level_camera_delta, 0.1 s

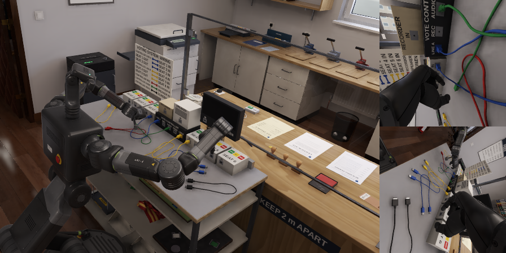R 167 870 1331, 25 94 23, -67 0 74, 21, tips 15 22 124, 15 72 125, 7 44 75, -10 40 66, -21 39 59. L -252 1030 1867, -39 69 61, -84 0 -54, 15, tips 15 -26 124, 15 -68 126, 6 -44 74, -10 -41 66, -21 -39 59. Base. Camera 1941, 4 49 87, 100 -9 0

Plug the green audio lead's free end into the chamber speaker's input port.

R500500500500500500499t500500500i500500500m500500500r500500500l500500499 L499507503500498500501t501500500i500500500m500500500r500500499l500500500 B500500500
